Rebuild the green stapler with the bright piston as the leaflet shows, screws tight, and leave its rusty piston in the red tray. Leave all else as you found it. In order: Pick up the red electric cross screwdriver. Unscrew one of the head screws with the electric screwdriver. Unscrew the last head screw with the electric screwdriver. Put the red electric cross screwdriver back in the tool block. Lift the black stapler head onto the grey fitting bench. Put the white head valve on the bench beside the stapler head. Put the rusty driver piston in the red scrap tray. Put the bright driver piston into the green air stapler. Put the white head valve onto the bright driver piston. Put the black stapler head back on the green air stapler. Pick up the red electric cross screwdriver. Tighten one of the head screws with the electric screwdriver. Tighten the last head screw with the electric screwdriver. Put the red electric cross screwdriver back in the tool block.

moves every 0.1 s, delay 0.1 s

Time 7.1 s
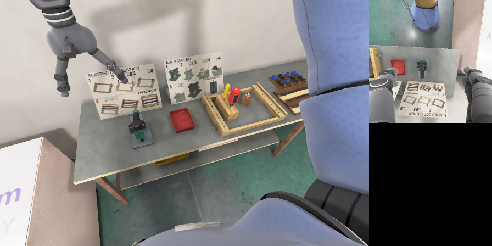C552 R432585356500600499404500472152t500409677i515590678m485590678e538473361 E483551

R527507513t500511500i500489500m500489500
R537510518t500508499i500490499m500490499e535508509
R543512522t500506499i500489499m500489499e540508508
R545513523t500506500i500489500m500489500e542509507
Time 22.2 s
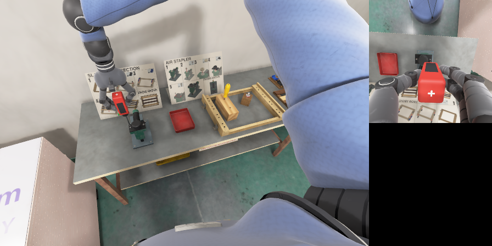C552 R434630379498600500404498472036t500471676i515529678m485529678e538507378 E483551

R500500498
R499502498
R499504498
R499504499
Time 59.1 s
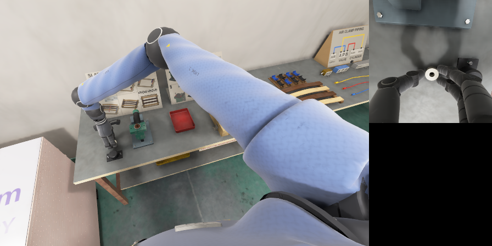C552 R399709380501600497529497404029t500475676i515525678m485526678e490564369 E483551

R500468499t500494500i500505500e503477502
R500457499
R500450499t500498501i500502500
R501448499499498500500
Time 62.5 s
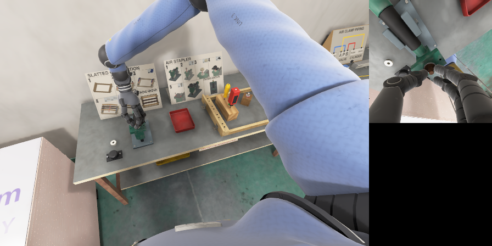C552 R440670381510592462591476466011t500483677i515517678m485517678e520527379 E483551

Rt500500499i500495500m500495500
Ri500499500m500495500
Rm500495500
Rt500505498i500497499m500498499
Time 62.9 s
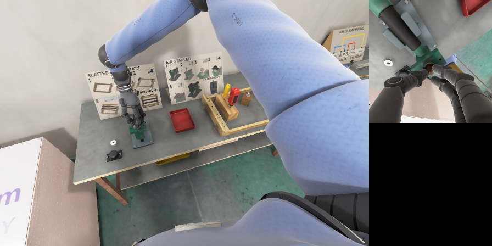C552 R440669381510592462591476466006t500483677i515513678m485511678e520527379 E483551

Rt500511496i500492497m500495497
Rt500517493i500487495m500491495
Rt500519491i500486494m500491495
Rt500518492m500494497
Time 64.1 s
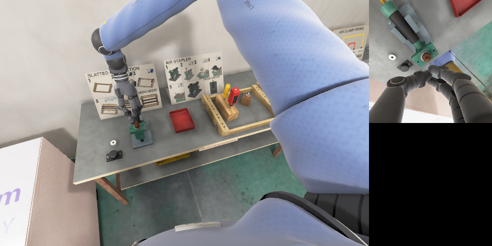C552 R441653381510592463591477466000t500492674i515504675m485502674e524516378 E483551

R515489511
hold
R500500499i500493497
hold
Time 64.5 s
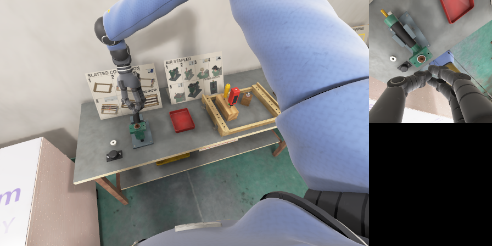C552 R445647385509593464591478466000t500492674i515503675m485502674e528511377 E483551

R498499497t500508496i500495498m500497499
R496502495t500501498i500503500m500504501
R494505494t500490501i500513502m500515503
R493507493t500484502i500518502m500520503
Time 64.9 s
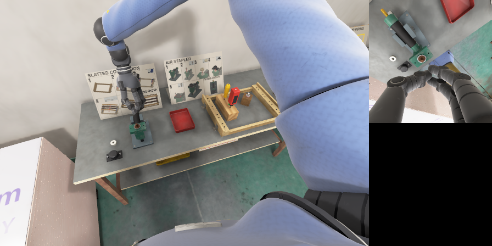C552 R445648385510593464591477466000t500492674i515504676m485503675e528511377 E483551

R492507493m500516503
R492508493499500500500i500508501
R493508493
R494510494m500501500
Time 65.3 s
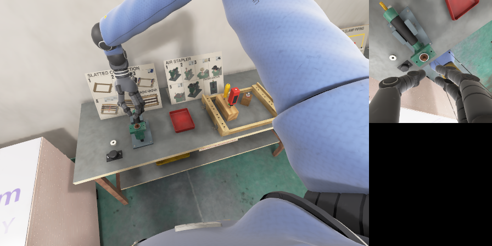C552 R442651382510593463591477466022t500477676i515521678m485522678e525514378 E483551

R495513496500500500500
R497517497t500501500
R498520498
R499521498
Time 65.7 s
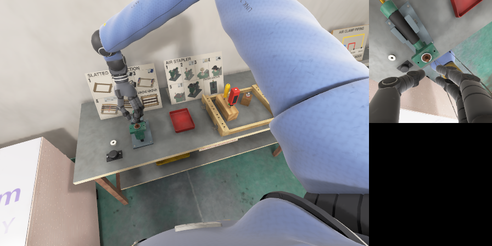C552 R440657381510592463591476466024t500476676i515522678m485523678e522519378 E483551

R499520498500500500500
R500516498m500499500
R500512499
R500507499
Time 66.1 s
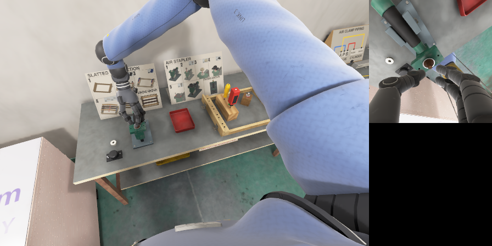C552 R440666380510592462591476466023t500477676i515522678m485522678e521525379 E483551

R499504498
hold
hold
R500499499
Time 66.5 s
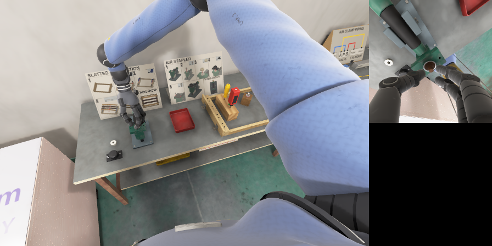C552 R440668381510592463591476466023t500477676i515522678m485522678e520527380 E483551

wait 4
R499499498
hold
hold
R499501498t500501500i500499500m500498500
R499503499t500504500i500496500m500495500
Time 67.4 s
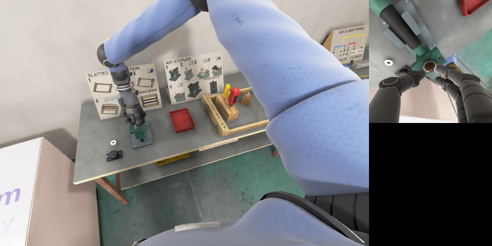C552 R440669381510592463591476466023t500477676i515522678m485522678e520527380 E483551

R500502499m500495500
Rt500504500i500495500m500495500
Rt500504500i500495500m500495500
Rt500504500i500495500m500495500
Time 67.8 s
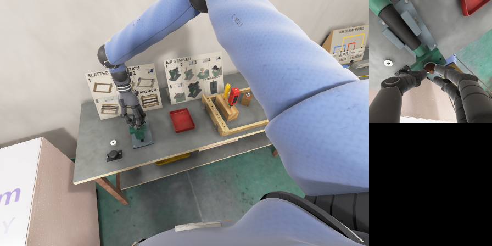C552 R440670381510592463591476466014t500481676i515518678m485517678e520528380 E483551

Rt500504500i500495500m500495500
Rt500501500i500495500m500495500
Rt500499500i500501500m500495500
Rt500504499i500497499m500498499
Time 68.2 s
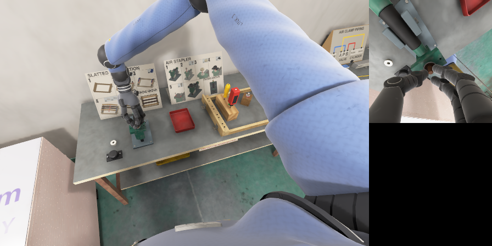C552 R440670381510592463591476466006t500484677i515513678m485511678e520528380 E483551

Rt500511496i500492497m500494497
Rt500513495i500490496m500493496
Rt500510496i500492497m500496498
Rt500512495i500491496m500498499
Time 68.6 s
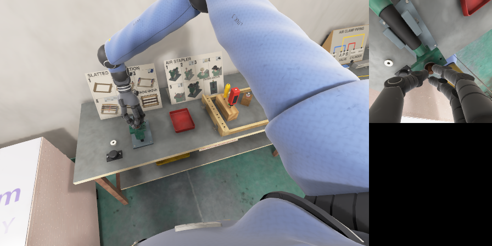C552 R440670381510592463591476466001t500485677i515513678m485504676e520528380 E483551

Rt500514493i500489495m500497498
R500497498t500516493i500488495m500496498
R500496498t500516492i500487494m500496498
R500495499
R500494499
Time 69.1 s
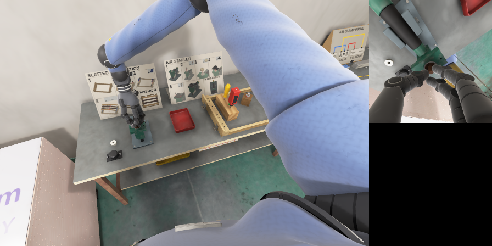C552 R440669380510592463591477466000t500485676i515512678m485500673e521528380 E483551

R500492499
R500493499i500486494
R499495499
R499496499
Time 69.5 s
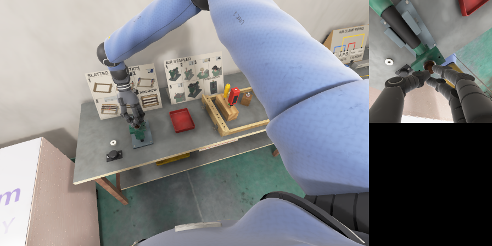C552 R440667381510592463591477466000t500489675i515513678m485500673e521526380 E483551

hold
hold
hold
R500490498
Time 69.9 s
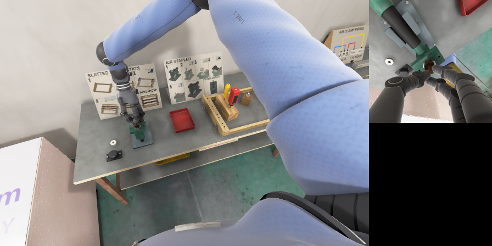C552 R440667381510592463591476466000t500489675i515513678m485500673e521526379 E483551

R499482499
R499474499
R499470498
R500468499
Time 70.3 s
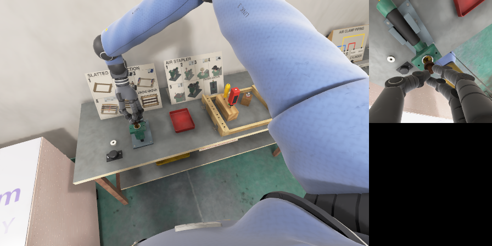C552 R440659381510592463591476466000t500489675i515513678m485500673e522522379 E483551

R502470500e500481495
R509476505
R517483512501500500500
R528490520503499500500
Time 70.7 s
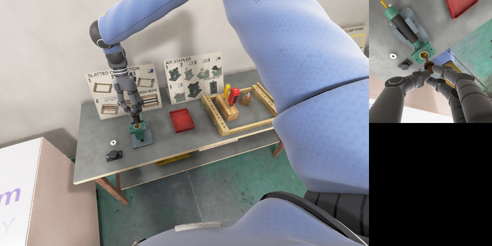C552 R443648383510592463591477466000t500489675i515513678m485500673e525513377 E483551

R536493526506498500500t500512495i500485493m500497499
R540496528509498501500e534493504
R542497529511497502500e541499506
R542497529511497502500e542498504
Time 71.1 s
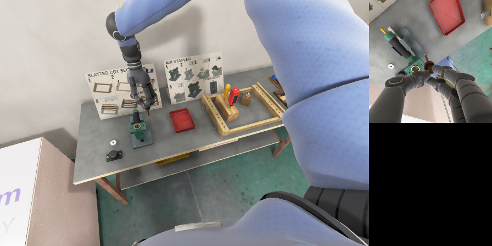C552 R458646394509596473592481466000t500489675i515513678m485500674e538508378 E483551

R542498530512497501500e544505505
R542498530512497501500e544506504
R542500529512497501500e546509503
R541507528512497501500e546515503
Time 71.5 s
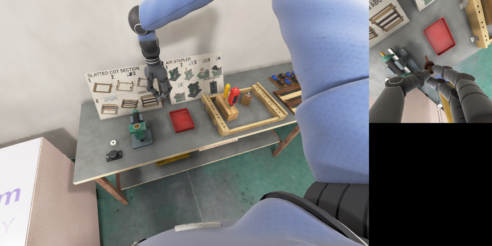C552 R477646408507599489594489468000t500489675i515513678m485500674e557508380 E483551

R538517526512497502500
R532529522512497502500
R524539516512497501500e527530505
R515547510512497501500e528554509
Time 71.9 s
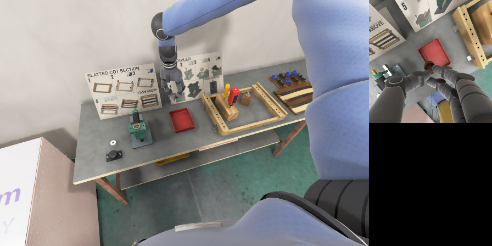C552 R492655419505600506596497471000t500489675i515513678m485501674e574513380 E483551

R510550506511498502500e526559508
R506545503507498501500e512546506
R502537500504499501500e502530504
R499526498
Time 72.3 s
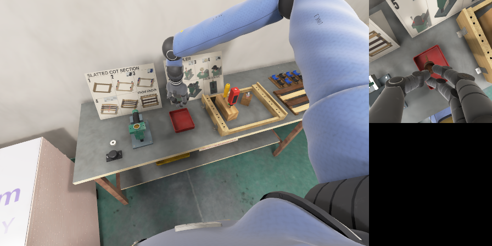C552 R496675422503598518597501474000t500489675i515513678m485500674e583533383 E483551

R498517497
R499509498501500500500
R500506499
R500503499
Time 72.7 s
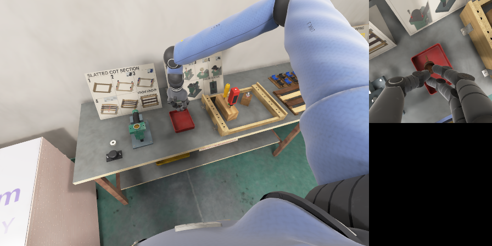C552 R497682422503598519597502474000t500489675i515513678m485501674e582539384 E483551

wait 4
R499498499i500484493
hold
R499498499
R499498499
hold
hold
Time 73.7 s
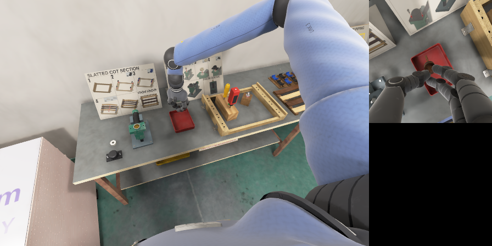C552 R496683422503598519597502474000t500489675i515513678m485500674e582539384 E483551

R500505499
R501513500
R503521500
R503524499501501501500e504526501
R504521492e511531500
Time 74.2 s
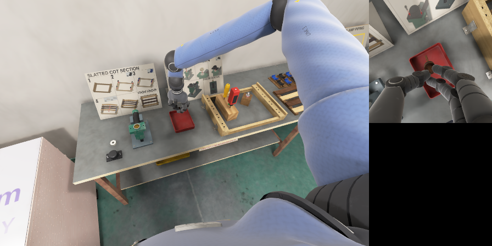C552 R497688423503598519597502474000t500489675i515513678m485500674e581543385 E483551

R505516486e512525499
R504513484e508517499
R503515483
R503516486
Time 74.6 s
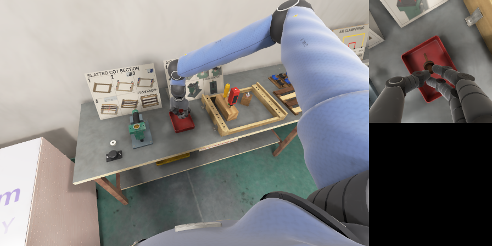C552 R499697418502598520596503473000t500489675i515513678m485500674e585552384 E483551

R503517489
R502515492
R501511495t500509497i500487495
R500508496t500503499i500496499m500499500
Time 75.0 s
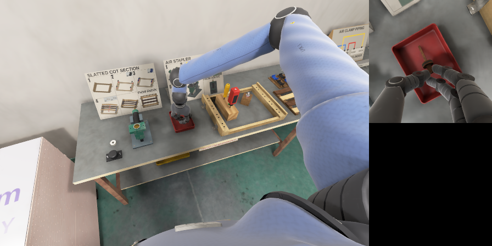C552 R500704414502598520596503473000t500489675i515513678m485500674e586557384 E483551

R500505497t500499500i500501500m500501500
R500502498t500498499i500502500m500502500
Rt500497499i500503499m500504500
Rt500496499i500504499m500505500
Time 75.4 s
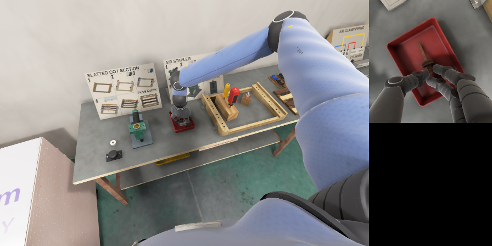C552 R500707413502598520596503473000t500486675i515515678m485501674e586559384 E483551

Rt500491501i500508500m500515503
Rt500493501i500506500m500515503
Rt500495501m500513503
Rt500498501i500501500m500507502
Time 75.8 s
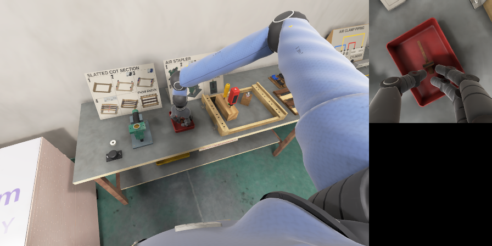C552 R501707413502598520596503473017t500479676i515521678m485514676e586559384 E483551

R499494499m500504502
R499486499m500502501
R500474499
R500461498m500501500e506476500
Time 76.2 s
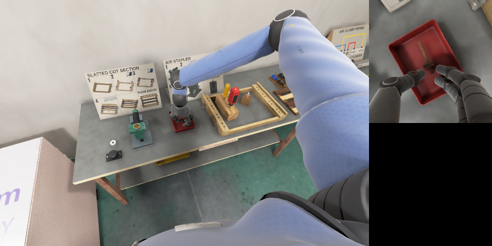C552 R500704414502598520596503473023t500477676i515522678m485521678e586558384 E483551

R500451498
R501444499499501499500
R504443501498502499500
R508444504498503499500e514468494
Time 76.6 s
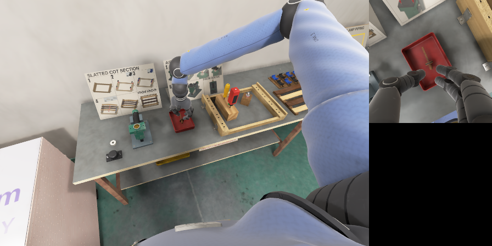C552 R501686413502598520596503473023t500477676i515522678m485522678e590546383 E483551

R514445506498505499500e517467492
R520448509497507499500
R526451512496508499500
R532456514495509499500
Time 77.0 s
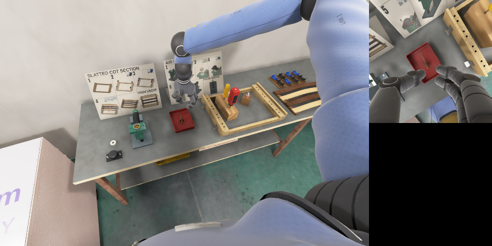C552 R507663416504598517594502466023t500477676i515522678m485522678e598532379 E483551

R538463517495510499500
R543469519496510499500e527488487
R546475521496510499500e527491487
R548482521496510499500e521488488
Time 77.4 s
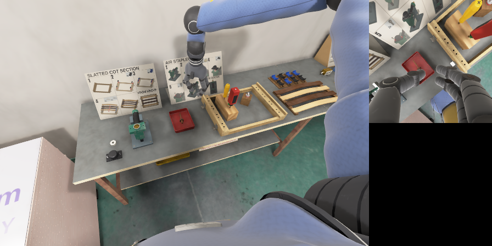C552 R523647423506599510589500454023t500477676i515522678m485522678e610525374 E483551

R549487522496509499500e516485489
R549491522496509499500e516491490
R550494522496510499500e516500492
R551497522496510499500e514505494
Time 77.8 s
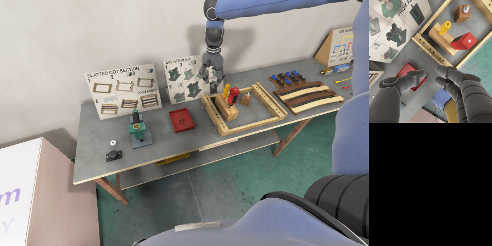C552 R544642433507600503581496442023t500477676i515522678m485522678e619520368 E483551

R551498523497510499500e512506495
R551498522497509499500e508506497
R550498521496509499500
R550498522496510499500
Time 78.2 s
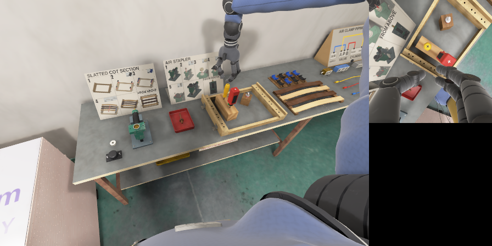C552 R566642442507600496572492431023t500477676i515522678m485522678e625521365 E483551

R550498522497510499500
R550498522497509499500
R550500522497509499500
R549505521497509499500e482511513
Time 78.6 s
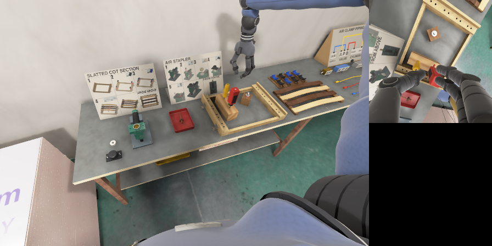C552 R588641452506599489562488422023t500477676i515522678m485522678e626524365 E483551

R545516519497509498500e477520517
R537528516497508498500e475530518
R527542512498506499500e474538519
R518549508499505499500
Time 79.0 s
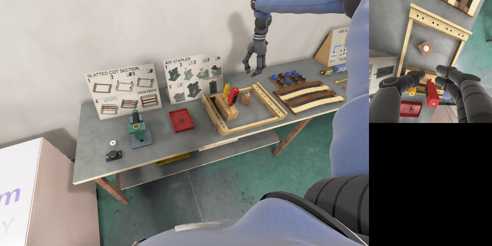C552 R607649460505598483551483416023t500477676i515522678m485522678e619531370 E483551

R510550503499504499500
R504545500
R500536499
R499524498
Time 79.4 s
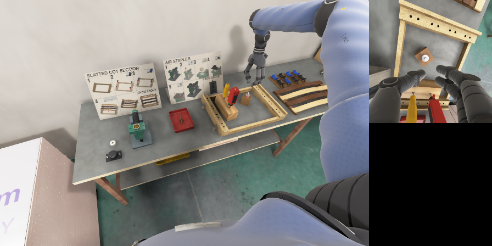C552 R613669462504598480546480413023t500477676i515522678m485522678e612545375 E483551

R499515498
R499509498
R499504498
hold
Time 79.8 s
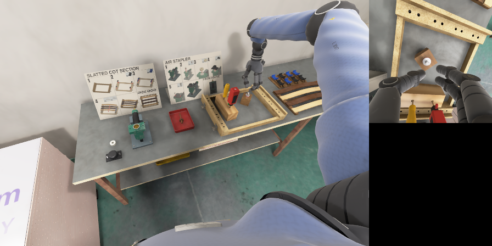C552 R613678463504598480546481413023t500477676i515522678m485522678e610551376 E483551

hold
hold
R500504500
R501511501500501500500
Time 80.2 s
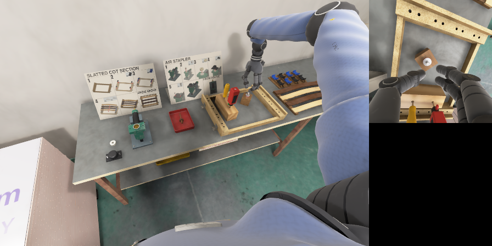C552 R613678463504598481546481413023t500477676i515522678m485522678e611551376 E483551

R501518501
R500519500t500504500i500497500m500495500
R499516498t500505500i500496500
R499510497t500505500i500496500m500495500
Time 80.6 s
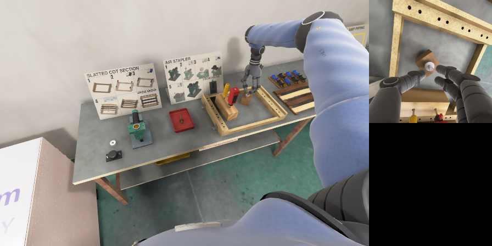C552 R614686464504598480545481413019t500479677i515521678m485520678e606557377 E483551

R499506497t500505500i500496500m500495500
R499503497t500505500i500496500m500495500
R499501498t500505500i500496500m500494500
Rt500505500i500496500m500494500
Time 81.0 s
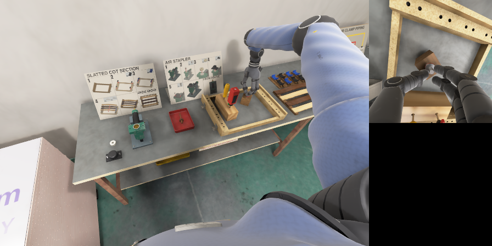C552 R614689464504598480545481413007t500485676i515516678m485514678e605560378 E483551

Rt500505500i500496500m500494500
Rt500504498i500497499m500497498
Rt500513493i500489495m500491495
Rt500521488i500481491m500485492
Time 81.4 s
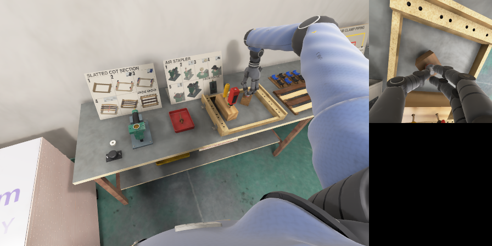C552 R614690464504598481545481413000t500489676i515515678m485507677e605560378 E483551

Rt500522487i500479490m500485492
Rt500521488i500478490m500488494
Rt500521489
hold
R499496497
R499490497
